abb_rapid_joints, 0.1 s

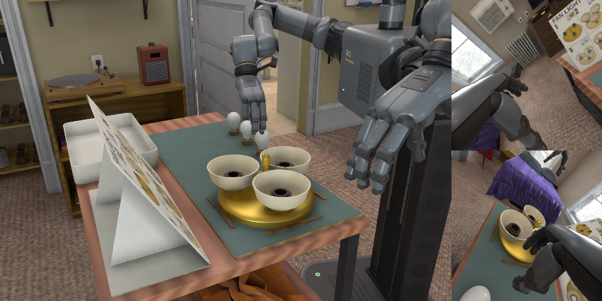R joints 95 67 -84 131 107 -40 -10, 425 24 140, 1 3 -100, 3 100 4, 56, tips 17 10 123, 27 83 125, 6 83 124, -13 40 66. L joints -23 67 64 121 75 -101 21, 351 572 277, 0 0 -100, -94 -35 1, 96, tips 17 13 122, 29 -106 123, 6 -107 125, -18 -107 121. Torso joints 575. Camera 630 1012 518, -11 -90 -41, -99 13 -3
T_ROB_R: MoveAbsJ [94.8,67.5,-83.7,131.2,107.5,-39.7,-10.1], vmax, fine, tool0;
T_ROB_R: g_MoveTo 56.3;
T_ROB_R: Set_thumb [16.6,10.1,123.4];
T_ROB_R: Set_index [26.8,82.9,124.6];
T_ROB_R: Set_middle [5.6,83.0,124.5];
T_ROB_R: Set_ring [-13.1,40.1,66.4];
T_ROB_L: MoveAbsJ [-23.5,67.1,64.5,120.8,74.8,-100.7,20.8], vmax, fine, tool0;
T_ROB_L: g_MoveTo 96.0;
T_ROB_L: Set_thumb [16.9,12.7,122.0];
T_ROB_L: Set_index [29.1,-106.0,123.5];
T_ROB_L: Set_middle [5.6,-106.9,124.6];
T_ROB_L: Set_ring [-18.0,-107.0,121.0];
Set_torso [574.7];

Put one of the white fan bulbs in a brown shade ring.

T_ROB_R: MoveAbsJ [91.6,69.3,-80.3,129.6,118.3,-45.3,-28.2], vmax, fine, tool0;
T_ROB_R: Set_thumb [17.3,11.1,123.3];
T_ROB_R: Set_index [26.6,83.1,124.6];
T_ROB_R: Set_middle [5.6,83.2,124.5];
T_ROB_R: Set_ring [-13.2,40.1,66.5];
T_ROB_L: MoveAbsJ [-23.6,67.0,64.4,120.9,74.7,-100.6,20.7], vmax, fine, tool0;
Set_torso [575.9];
